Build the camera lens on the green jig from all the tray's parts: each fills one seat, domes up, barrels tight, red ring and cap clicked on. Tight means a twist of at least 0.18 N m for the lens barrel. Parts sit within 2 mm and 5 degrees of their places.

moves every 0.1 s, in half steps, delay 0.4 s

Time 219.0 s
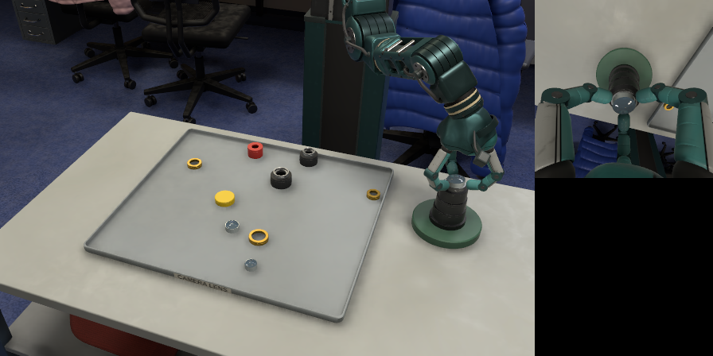C537 R583659458500600500415500552036t500473636i524514636m479512635e550618529

Rm501500500
Rt500500501
hold
hold
hold
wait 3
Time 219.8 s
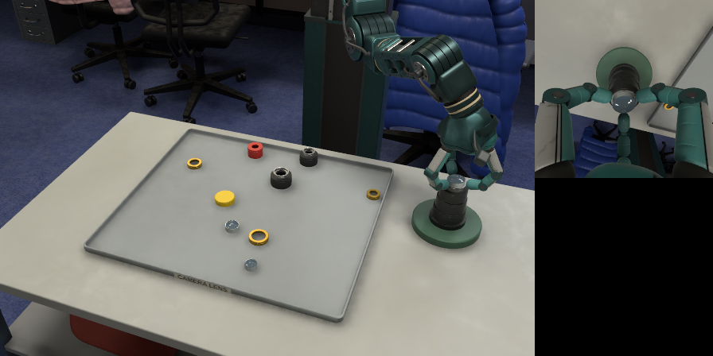C537 R583659459500600500415500552038t500473636i524514637m476514637e550618529

hold
R501498498t500502500i498499500m503498500
Rt500505500i496497500m505497500
hold
Rt500504500i496497500m505497500
Rt500503500i500500499m501500500
R500502500t500499499i497498498m503498498
Rt500500498i495497497m505497496
Rt500499499i497498499m504498498
Ri498499499m503498498
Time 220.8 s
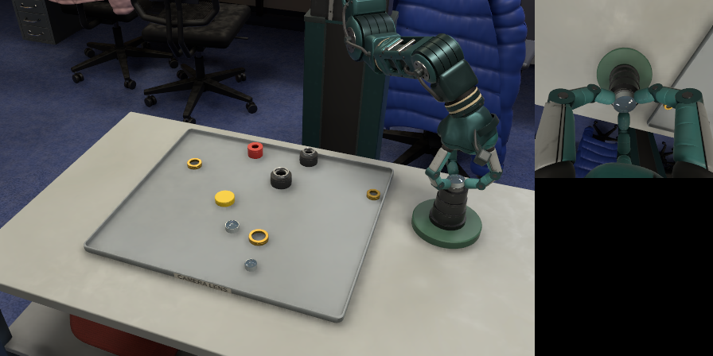C537 R583659458500600500415500552030t500478637i521512637m480512638e550618529

R500498497
R500496497
R498496499
R497498500i498499499
hold
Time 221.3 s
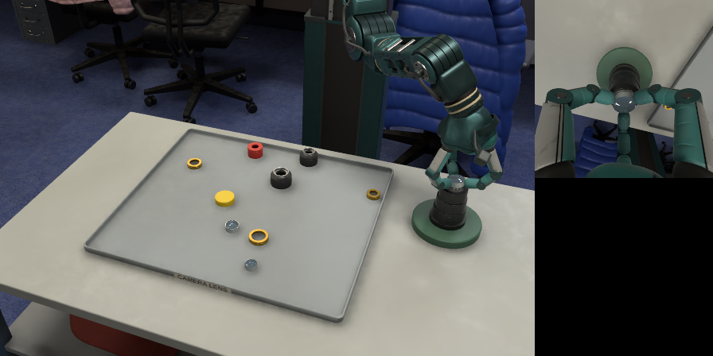C537 R583659459500600500415500552029t500477636i520512636m480511637e550618529

R499502502m502499499
Ri499500500m501500500
Rt500499500i501500500m499500500
Rt500498500i501501500m499501500
Rt500497500i502501500m498501500
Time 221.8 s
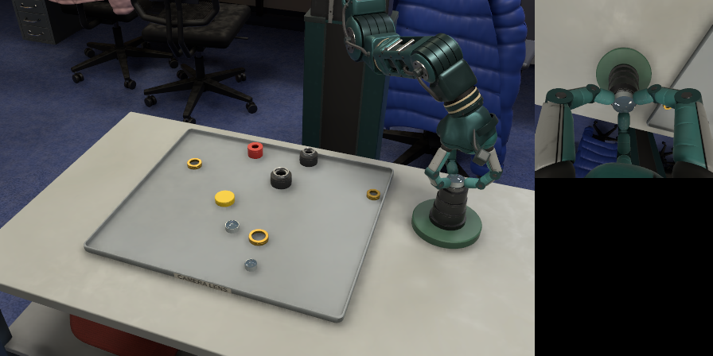C537 R583659458500600500415500552029t500477636i520512636m481511636e550618529

Rt500497500i503502500m498501500
Ri502501500m497502500
hold
Ri501500500
hold
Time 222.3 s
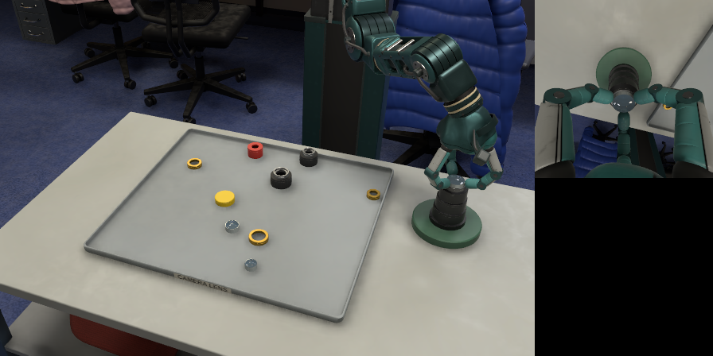C537 R583659458500600500415500552033t500474636i521512636m479512637e550618529

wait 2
R488476496500502500500t500496501i503502501m497502500
R470452489500504500500
R442446477500510500500t500497500i503502500
R414460471502514501500
R396476467502516501500
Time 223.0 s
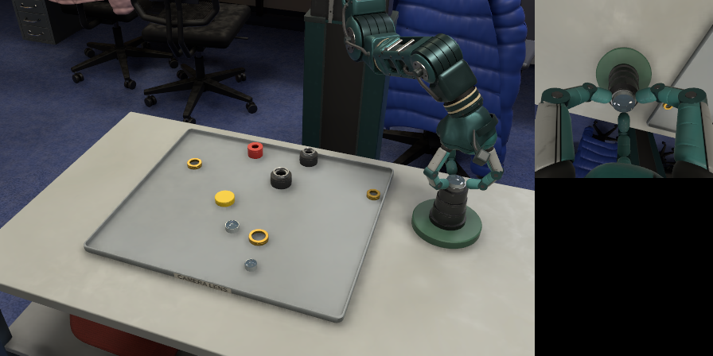C537 R583659458500600500415500552038t500473636i523514636m476514637e550618529

R392488469500516500500
R393500475500516500500
R390506478500516500500
R392512482500516500500
R391516486500516500500
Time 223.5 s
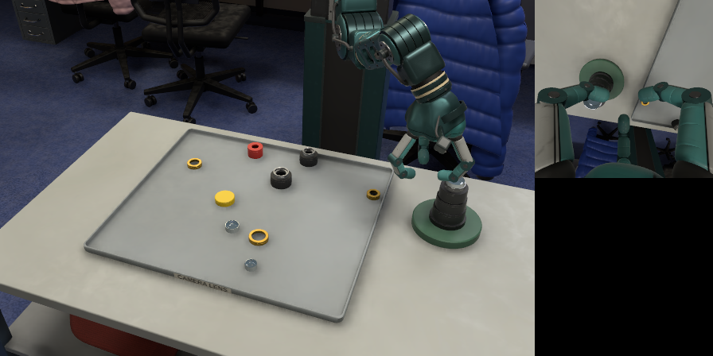C537 R563648452500600500421500561045t500469636i527515636m473515637e544615524

R391522491499514502500
R390524495499514502500
R393528500500516500500
R395534504500516500500
R396540510500514503500
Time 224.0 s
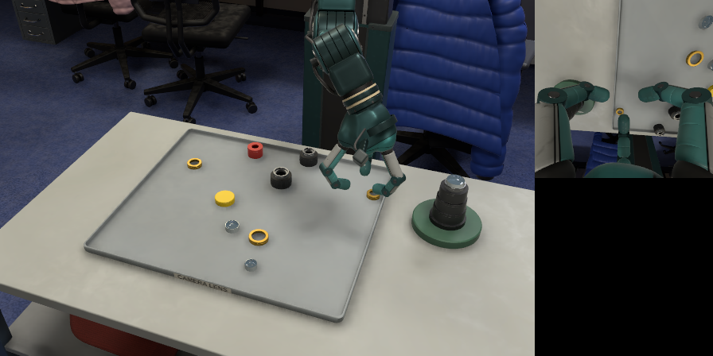C537 R535651447501600500430500572045t500469636i527516636m473515637e531613522

R399544512500514503500
R408552514500512500500
R421560514500510500500
R446556511499508502500
R472546506
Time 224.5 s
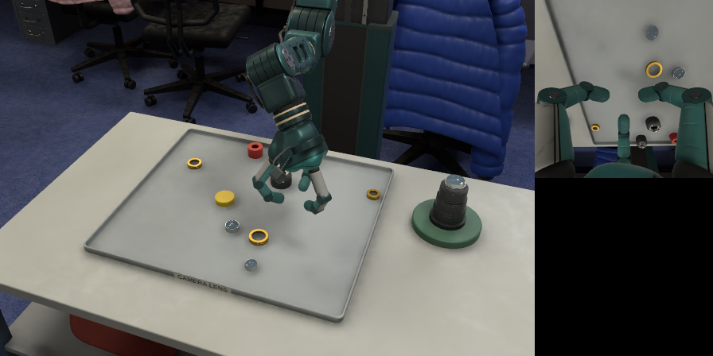C537 R507660447500600500440500580045t500469636i527516636m473515637e519612523

R492530504
R500518500
R502510501
R500506500
R500502500
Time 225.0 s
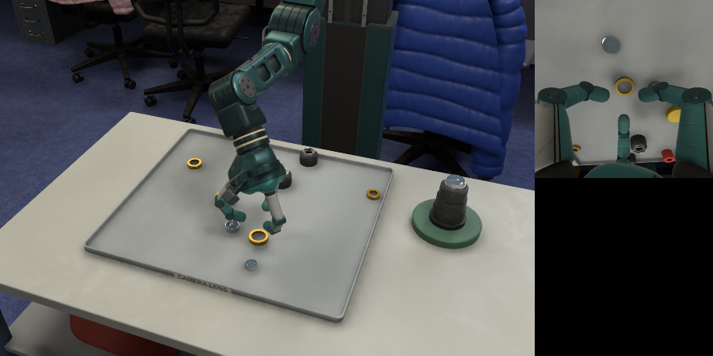C537 R492673450500600500446500584045t500469636i527516636m473515637e511610524

hold
hold
hold
R500520500
R500542500
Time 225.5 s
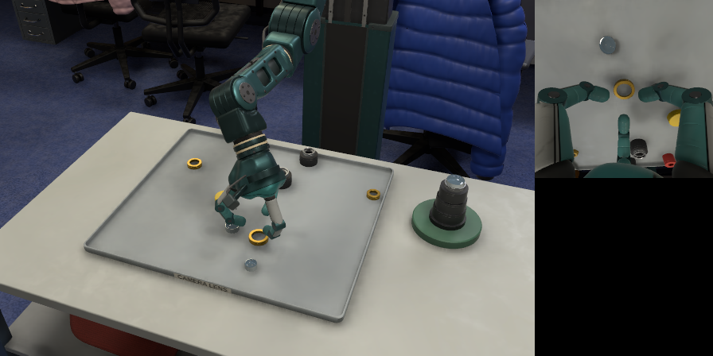C537 R492675450500600500446500584045t500469636i527516636m473515637e511610524

R500550500
R500542497t500501500i498499500m503498500
R500528497t500503500i496498500m505497500
R500514500
Rt500505500i496498500m504498500
Ri496498500m504498500
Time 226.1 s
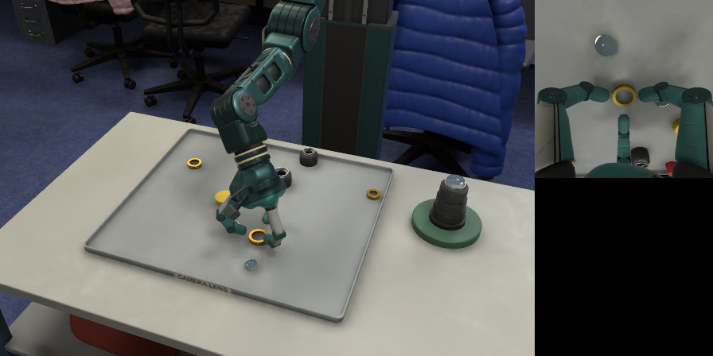C537 R493682450500600500446500584045t500469636i527516636m473515637e510609523

Rt500504500i501500500m499500500
Rt500501499i496498498m504498498
Rt500507495i488493492m513493492
Rt500513492i479488486m521488486
Rt500515491i478487484m522488484
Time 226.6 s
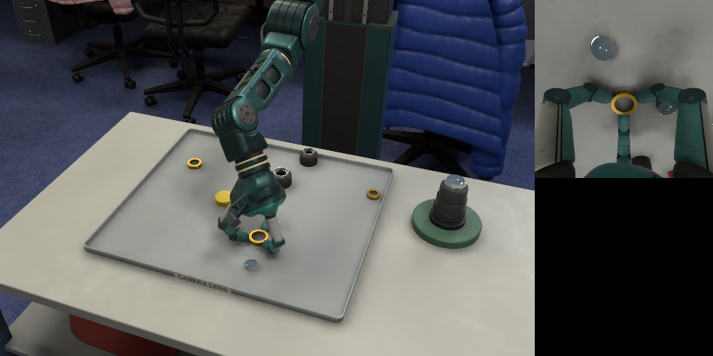C537 R492685450500600500446500584035t500474636i523513636m478513636e510607521

R502494501e500490500
R502478501e500476500
R500464500e500464500
R500464500e500464500
R500478503e500476500
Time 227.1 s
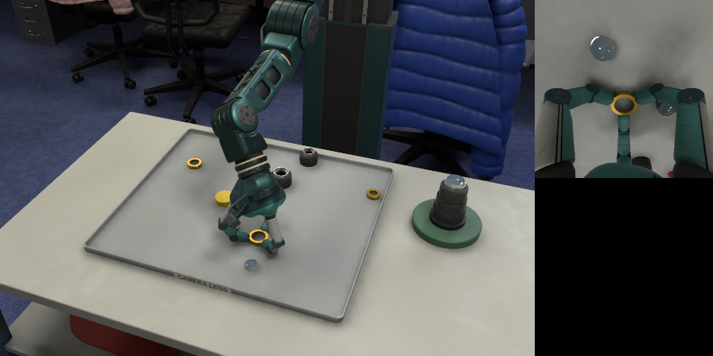C537 R492685450500600500446500584032t500476635i522513635m479512635e510607521

R500492500e500492500
hold
hold
hold
R502494501
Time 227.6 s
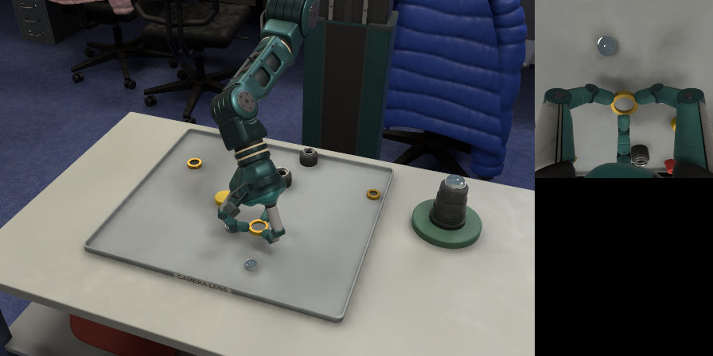C537 R493679450500600500446500584032t500476635i522513635m480512635e510600521

R510472503
R523448503500496500500
R549434505500490500500
R572430505500486500500
R589438509501484498500
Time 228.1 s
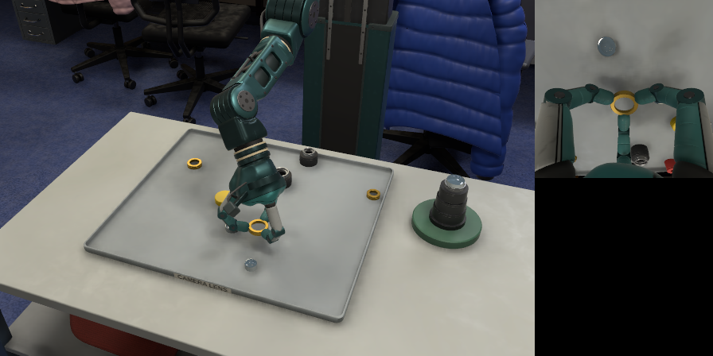C537 R493678450500600500446500584032t500476635i522513635m480512635e510600521

R598446508501482498500
R602454509503480500500
R602460509502478501500
R605464508500478500500
R607468510501478498500
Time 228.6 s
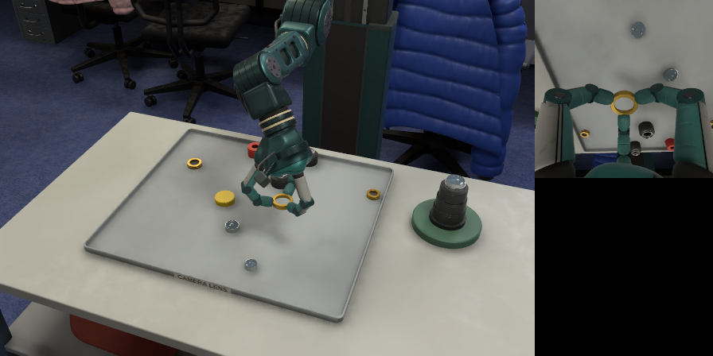C537 R506663451500600499439501579032t500476635i522513635m480512635e518608527

R608472508501478498500
R608476508501476498500
R608478508501476498500
R608480508501476498500
R609486509498476499500
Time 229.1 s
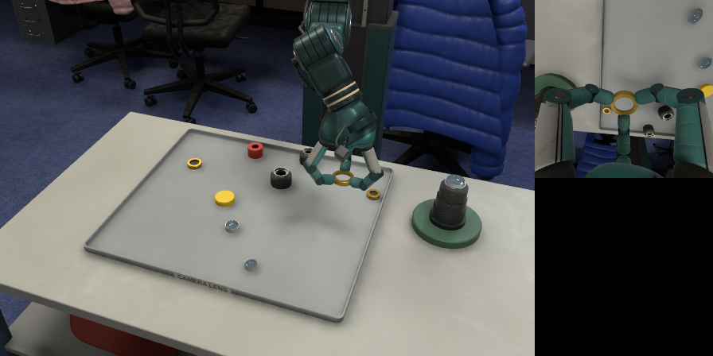C537 R533652454499600500425500566032t500476635i522513635m480512635e529611529

R608492511498476499500
R607500510501478498500
R598508508501480498500
R569518506500486500500
R538526504498492499500
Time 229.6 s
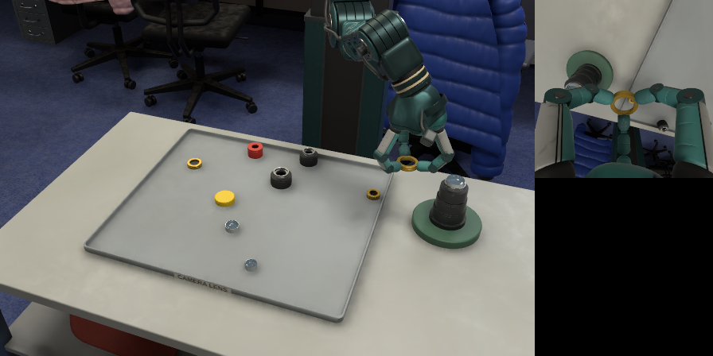C537 R562647456500600500412500548032t500476635i522513635m480512635e541610527

R514524501
R503518502
R499510502
hold
hold
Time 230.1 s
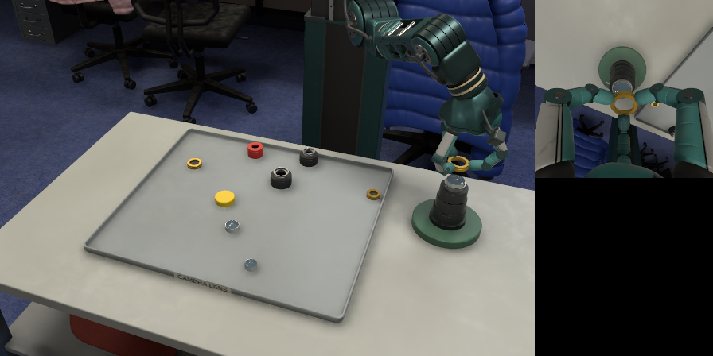C537 R583650458500600500406500535032t500476635i522513635m480512635e550609526

R501500498
hold
hold
R497510500
R497520500
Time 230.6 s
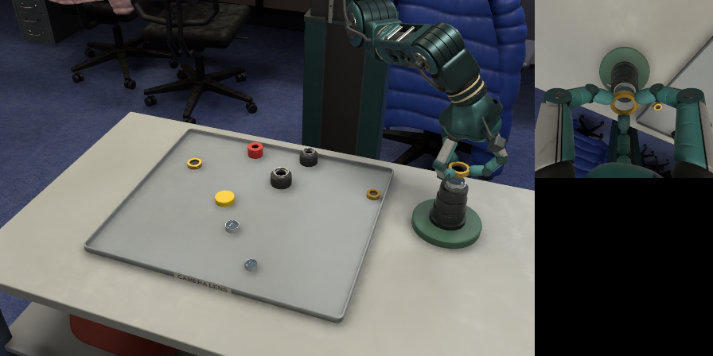C537 R583653458500600500406500534032t500476635i522513635m480512635e550609527

R499524502
R500520500
R500516500
R500512500t500511494i483491489m518491488
R500508500t500504498i493497497m507497497
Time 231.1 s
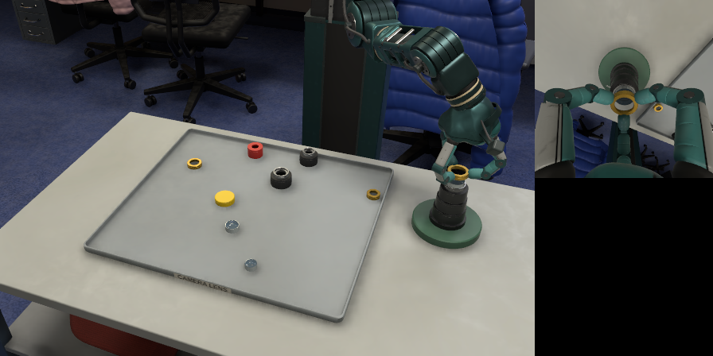C537 R583655458500600500406500535032t500476635i522513635m480512635e550610527

Rt500499500i500500501m500500501
Rt500498500i501501500m499501500
Rt500498500i501501500m498501500
Rt500498500i502501500
Rt500497500i502501500m498501500
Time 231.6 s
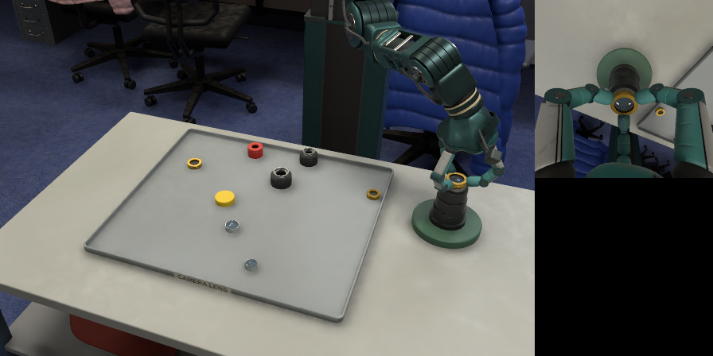C537 R583659458500600500406501534032t500476635i522513635m479512635e550610528

Ri502501500m498501500
Ri501500500m498501500
Rm498501500
Rt500499501
Ri501500500
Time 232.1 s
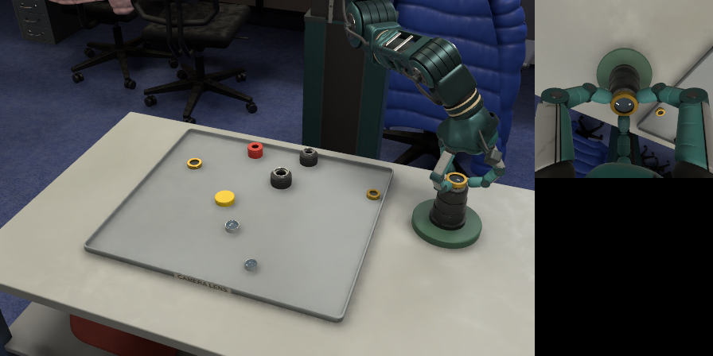C537 R583659458500600500406500534038t500472635i525514636m477513636e550610528

hold
Rm499501500
hold
R499496502t500498501i502501501m497502501
R495474503t500496503i504502503m496502503
R485450506500502500500
R458442518502508501500
R429452533502514501500t500499500
R408470543502520501500
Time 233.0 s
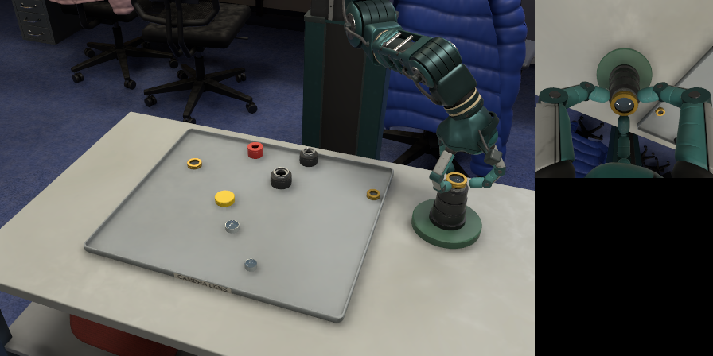C537 R583659458500600500406501534044t500470636i526515636m473515636e549610528

R400486546500522500500
R400500546502524501500
R402510545503526500500
R402516545502526501500
R402520545502526501500
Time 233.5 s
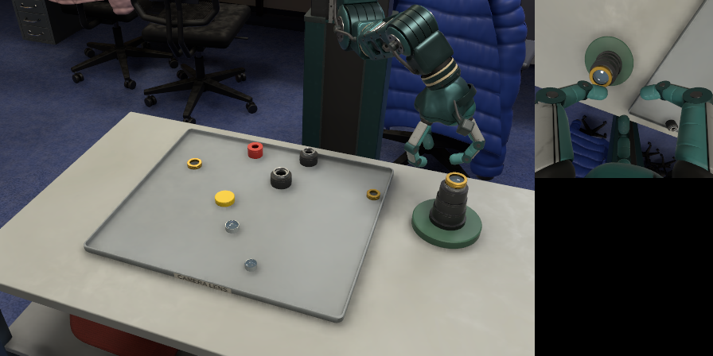C537 R570647464500600499410500543051t500466639i530517639m470517639e544614532

R402524545502528501500
R403526543502530501500
R404530545502532501500
R406536543502532501500
R408542543500532503500
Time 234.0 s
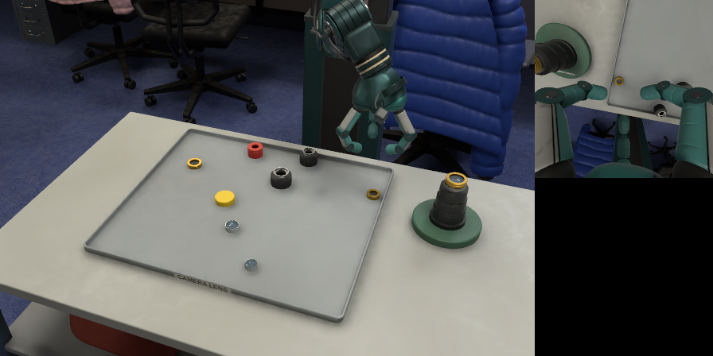C537 R544649476500600500422501562052t500466639i530517639m470517639e534621546

R412548541500530503500
R420554537499528502500
R430560531500524500500
R454554520502518501500
R477542510
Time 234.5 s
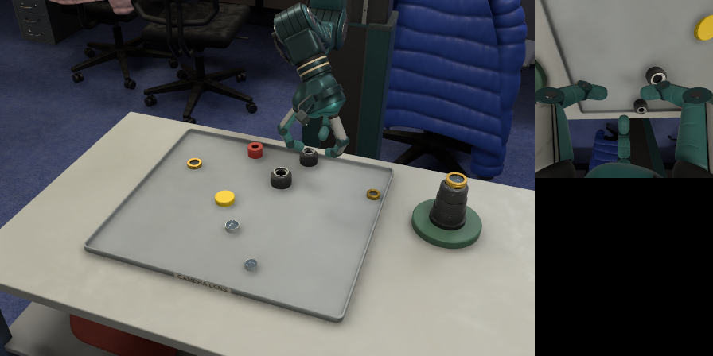C537 R519658487501600500442500582052t500466639i530517639m470517639e530625559

R493528502
R499518502499500502500
R500510500
R500506500
hold
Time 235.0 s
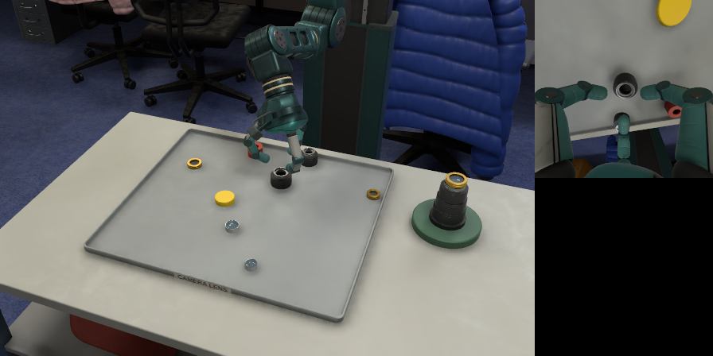C537 R504671493501600501458500591052t500466639i530517639m470517639e529626565

hold
hold
R501518498
R501538498t500503498i497499498m503499498
R503548500t500506498i496497498m504497498
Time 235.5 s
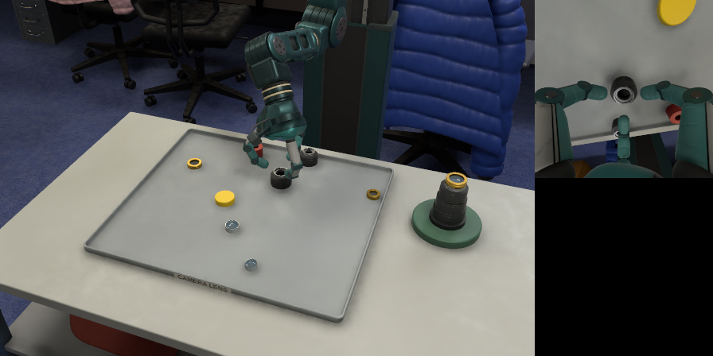C537 R504674494500600500458500591052t500466639i530517639m470517639e530626566

R500540500t500505498
R500524500i497498499m503498499
Rt500496501i502501500m505497499
Rt500496502i499499499m501499499
Rt500500501i495497497m505497497
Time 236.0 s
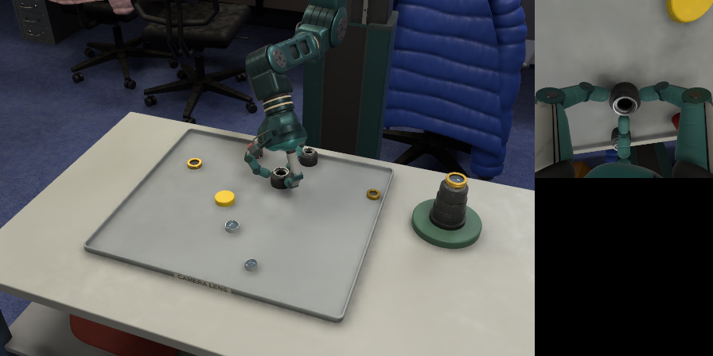C537 R504682493500600500458500591045t500470637i527516637m473516637e530626566

Rt500506498i490494495m507496495
Rt500508496i489493494m510494494
R501496498m508495496
R509472495500490500500
R520446490500476500500
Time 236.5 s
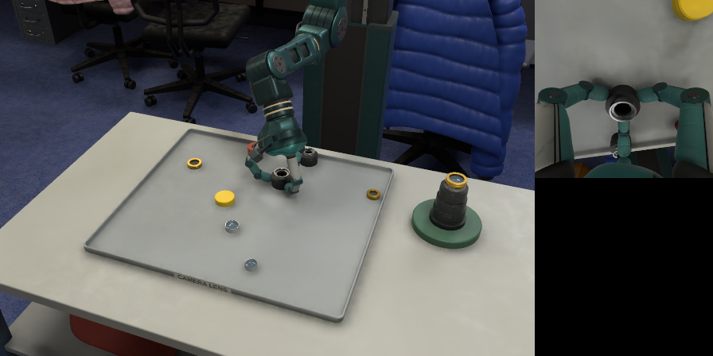C537 R504683493500600500458500591043t500468638i526515636m476514636e530626566

R539432482500458500500
R558432474500442500500
R567438469501434498500
R571446467501432498500
R574454464501432498500
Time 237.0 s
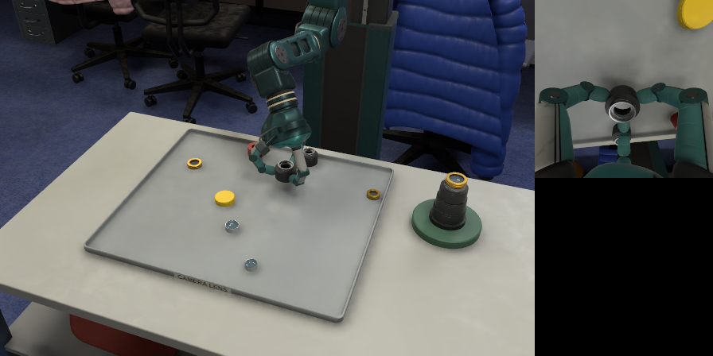C537 R507676492500600500448500585039t500469637i524514635m478513635e530626565

R577456463501432498500
R584458461501436498500
R589458461501442498500
R594460457501456498500
R598462455498466499500
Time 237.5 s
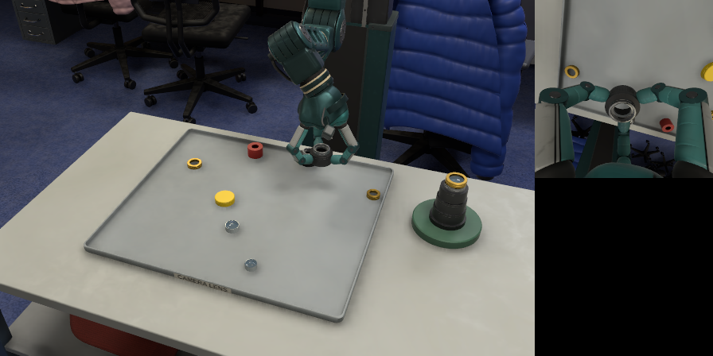C537 R525662484499600500409500542039t500469637i524514635m478513635e528623553

R601466455498468499500
R601468455501466498500
R601472455501462498500
R601478452498458499500
R600486454498452499500
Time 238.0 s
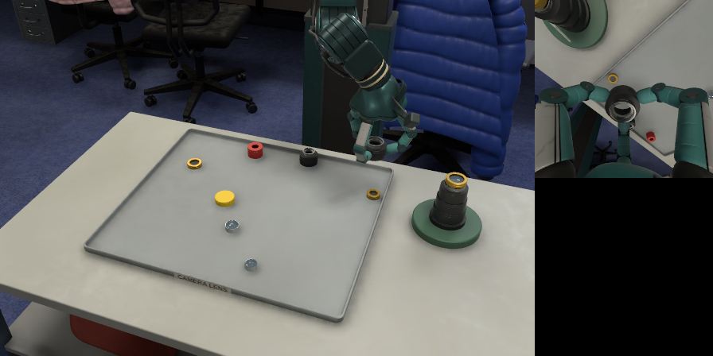C537 R549652473499600500400499500039t500469637i524514635m478513635e534617537

R592494457498448499500
R567508469498452499500
R539520482500462500500
R518522494501478498500
R504516498
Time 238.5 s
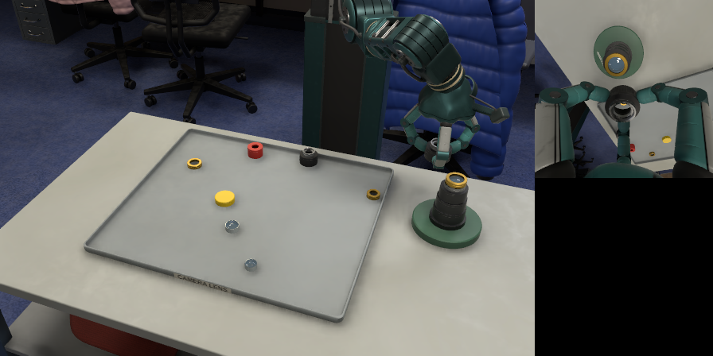C537 R573646462499600500406499467039t500469637i524514635m478513635e546604520

R497510500
R499506502498500499500
hold
hold
hold
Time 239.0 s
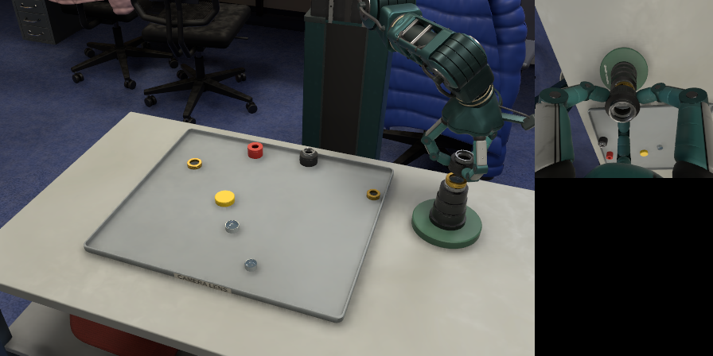C537 R583650458500600500419500442039t500469637i524514635m478513635e553593511

hold
R497512500t500508497i488493494m509495496
R494526501t500509496i487493492m511494494
R496532502i486492492
R499528502
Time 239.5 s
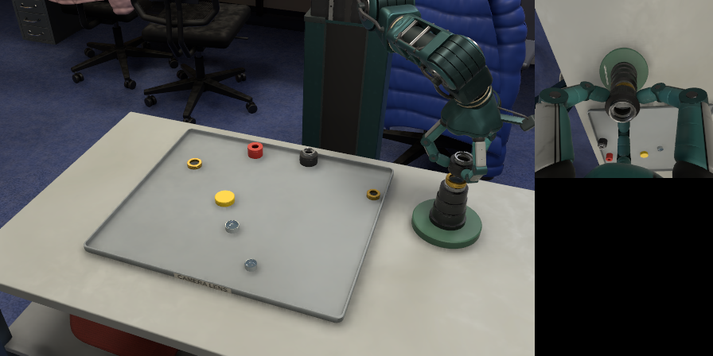C537 R583651458500600500419500442039t500469637i524514635m478513635e553594512

R500522500
R500516500500508500500
R500508500500544500500
R500504503500586500500
R502504504500608500500
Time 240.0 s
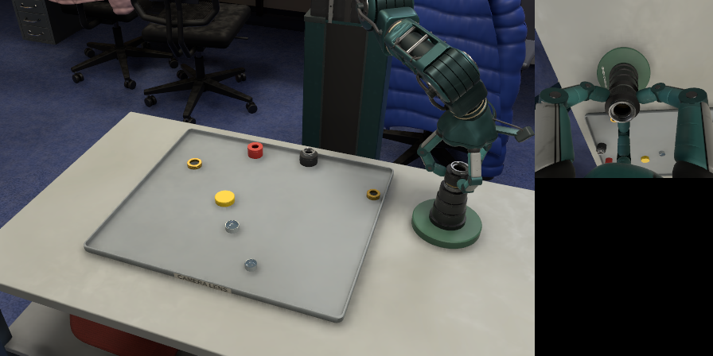C537 R583657458500600500419500442039t500470637i524514635m478513635e552594512

R503500502500614500500
R506498502500614500500
R506500502500612500500t500507497i489494494m509495495
R506500502497614500500t500502499i496498498m503498498
R507498501497606500500t500499500i500500501m499500500
